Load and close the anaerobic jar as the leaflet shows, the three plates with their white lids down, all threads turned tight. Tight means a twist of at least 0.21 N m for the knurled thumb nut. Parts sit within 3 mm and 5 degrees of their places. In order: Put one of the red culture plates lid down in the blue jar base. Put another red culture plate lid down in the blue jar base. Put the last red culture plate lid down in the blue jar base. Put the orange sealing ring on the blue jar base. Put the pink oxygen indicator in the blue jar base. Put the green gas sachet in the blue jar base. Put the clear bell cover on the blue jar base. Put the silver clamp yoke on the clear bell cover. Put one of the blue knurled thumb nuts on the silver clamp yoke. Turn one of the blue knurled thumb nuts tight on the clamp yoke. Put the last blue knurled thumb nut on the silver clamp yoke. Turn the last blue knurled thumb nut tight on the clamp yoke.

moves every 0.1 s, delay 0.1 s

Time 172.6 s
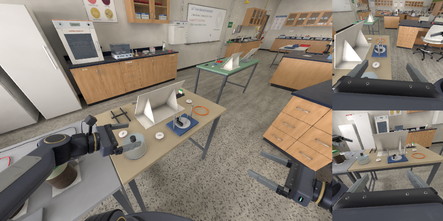C536 R582599303440528575579502561110e564536226 L465589328574536557559505420110e432546221 E510537

hold
R500498500 L500498500
R500493500e500493500 L500493500e500493500
R500486500e500486500 L500487500e500486500
R500480499e500480500 L500480500e500480500
R500476499e498479499 L500476500e500479499
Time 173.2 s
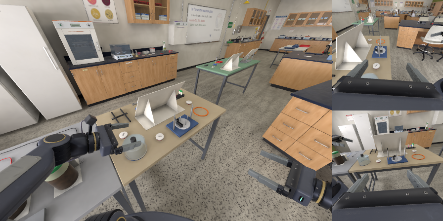C536 R582599303440528575579502561110e564537226 L465589328574536557559505420110e432547220 E510537

R500474500e497478498 L499473499e501479499
R499474500e498478499 L499474499e501478499
R500477500e499478500 L500477500e500478500
R500478500e500478500 L500478500e500479500
R500479500e501479500 L500480500e500479500
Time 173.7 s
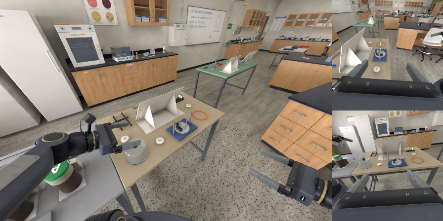C536 R583598303441528576579502561110e563537225 L465587328574536557559505420110e432547220 E510537

R500479500e501479500 L500480500e500479500
R500479500e500479500 L500479500e500479500
R500479500e500479500 L500478500e500479500
R499479500e500478500 L500479500e500478500
R499480499e501479501 L500480499e500479500
